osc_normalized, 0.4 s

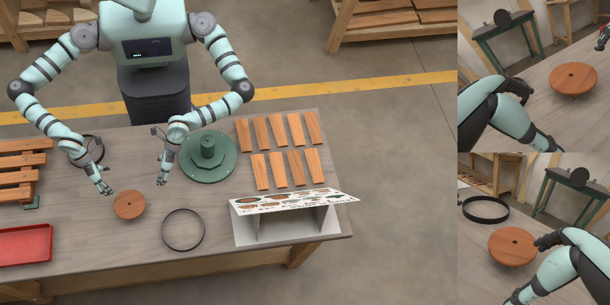R 587 -198 940, -3 44 -90, 100 6 -1, 81, tips 13 -10 103, 18 89 104, 3 90 105. L 576 -8 943, -3 -42 -91, -100 7 1, 81, tips 13 10 103, 18 -89 104, 3 -90 105. Base. Camera 1237 94 2381, -44 11 -89, 15 99 4

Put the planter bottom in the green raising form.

[0.371, -0.048, -0.110, 0.129, 0.025, -0.115, -1.00, 0.000, 0.000, 0.000, 0.000, 0.000, 0.000, 0.000, 0.000, 0.000, 0.411, -0.285, -0.118, -0.147, 0.029, 0.139, -1.00, 0.000, 0.000, 0.000, 0.000, 0.000, 0.000, 0.000, 0.000, 0.000, 0.000, 0.000, 0.000]
